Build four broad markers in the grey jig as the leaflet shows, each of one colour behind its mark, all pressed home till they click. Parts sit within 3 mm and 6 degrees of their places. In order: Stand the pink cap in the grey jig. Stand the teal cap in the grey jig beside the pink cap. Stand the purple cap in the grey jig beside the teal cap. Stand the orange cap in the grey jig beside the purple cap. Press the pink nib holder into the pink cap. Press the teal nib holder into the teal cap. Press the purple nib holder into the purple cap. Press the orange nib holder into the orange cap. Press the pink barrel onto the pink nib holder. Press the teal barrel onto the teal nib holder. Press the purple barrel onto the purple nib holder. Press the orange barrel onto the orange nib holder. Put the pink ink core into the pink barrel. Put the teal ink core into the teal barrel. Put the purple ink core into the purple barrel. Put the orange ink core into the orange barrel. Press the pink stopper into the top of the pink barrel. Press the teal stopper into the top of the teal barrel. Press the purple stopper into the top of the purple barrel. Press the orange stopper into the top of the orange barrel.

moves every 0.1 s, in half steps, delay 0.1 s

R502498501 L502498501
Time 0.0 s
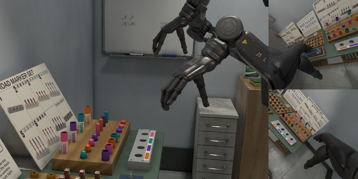C514 R537545596500600500402500482096t515488623i521606624m504606625r487607622l472604602e578529671 L536565480500600500598500518096t515512623i521394624m504394625r487393622l472396602e613558443

B504499496
B515498485
B529495471
B540492460
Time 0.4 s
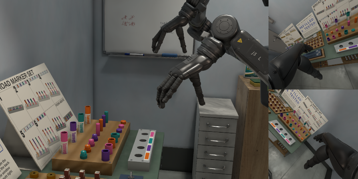C514 R535544599500600500401500485096t515488623i521606624m504606625r487607622l472604602e577529672 L531564484499600500599501515096t515512623i521394624m504394625r487393622l472396602e608558444

B548490452
B552490448
B551490449
B545491455
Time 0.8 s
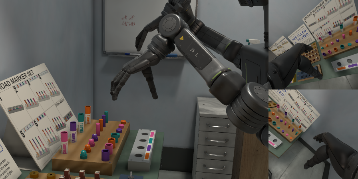C514 R518545618500600500400500499096t515488623i521606624m504606625r487607622l472604602e572529683 L498565504500600500600500501096t515512623i521394624m504394625r487393622l472396602e573558453

B533493466
B520496479
hold
hold
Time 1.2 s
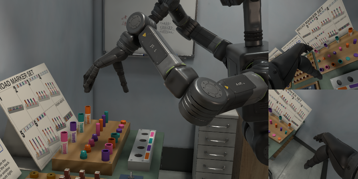C514 R510545631500600500400501508096t515488623i521606624m504606625r487607622l472604602e569528693 L480565519500600500600499492096t515512623i521394624m504394625r487393622l472396602e546558463

hold
hold
hold
hold
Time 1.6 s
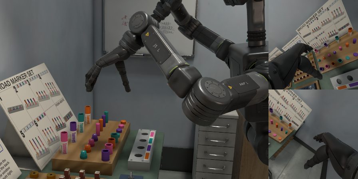C514 R511545630500600500400500507096t515488623i521606624m504606625r487607622l472604602e569528692 L481565518500600500600500493096t515512623i521394624m504394625r487393622l472396602e546558463

hold
hold
hold
hold
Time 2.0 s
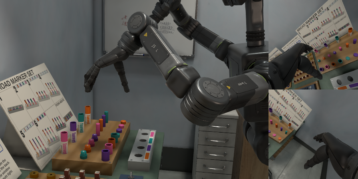C514 R511545630500600500400500507096t515488623i521606624m504606625r487607622l472604602e569529692 L481565518500600500600500493096t515512623i521394624m504394625r487393622l472396602e546558463

hold
hold
Li501500500r500516501l500505502
Li502500500m501500500r500543492l502529507
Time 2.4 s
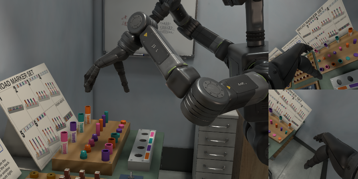C514 R511545630500600500400500507096t515488623i521606624m504606625r487607622l472604602e569529692 L481565518500600500600500493096t515512623i521394624m504394625r487393622l472396602e546558463

Lm502500500r502563465l506558492
Li502500500r503549448l507559464
Lr502524457l505535455
Lr501504479l501508465
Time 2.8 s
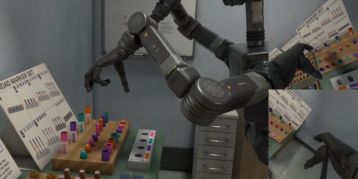C514 R511545630500600500400500507096t515488623i521606624m504606625r487607622l472604602e569529692 L481565518500600500600500493096t515512623i523395624m506394625r490459581l479460584e546558463

Ll500500488
Lt500499500i500504501m500502500r500499495l500500494
R505498518 L503500499t500493501i500510501m500507500
R508498539 L504504497500502500500t500489501i500514501m500512500
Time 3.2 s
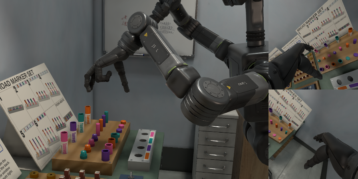C514 R511545630500600500400500507096t515488623i521606624m504606625r487607622l472604602e569529692 L481565518500600500600500493096t515512623i524397625m506395625r490460568l478462561e546558463

R510498560 L505528494500504500500t500485501i500512500m500512500
R511498571 L507560490500506500500t500487500i500511500m500512500
R512498569 L508592488500506500500t500488500i500511500m500512500
R511498558 L506606487t500487500i500511500m500512500
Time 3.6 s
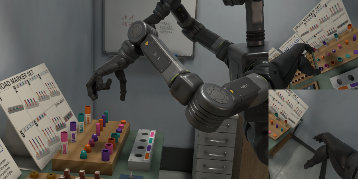C514 R512545642500600500400500508096t515488623i521606624m504606625r487607622l472604602e576532698 L481573517500600500599500490069t515495624i524413626m506410625r490460566l478461559e548561461

R507498536 L505610489500504500500t500486500i500511500m500512500
R503498517 L504604491t500489500i500505500m500511500
L504584495t500497500i500505500m500505500
L504566497t500498500i500503500m500504500
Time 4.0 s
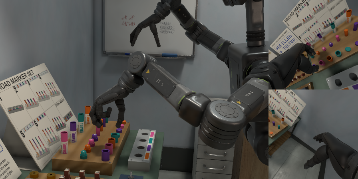C514 R513545649500600500400500507096t515488623i521606624m504606625r487607622l472604602e581535702 L482595515501600500599499487041t515481624i524424626m506424625r490460566l478461559e556570456

L502542501t500495499i500505499m500503499e512508492
L502528501499502502500t500501500i500501500m500501500
L500512500t500496500i500502500m500502500
Lt500501500i500499500m501500500
